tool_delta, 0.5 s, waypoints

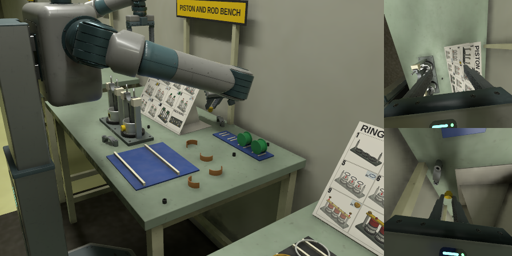R 97 515 1532, -23 71 67, -94 0 -33, 25. L -245 275 1664, 0 100 0, 81 0 58, 100. Base. Camera 604, 0 38 92, 100 -1 0

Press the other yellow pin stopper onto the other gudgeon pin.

R559551330505514470475 L500500500500500500500 B500500500
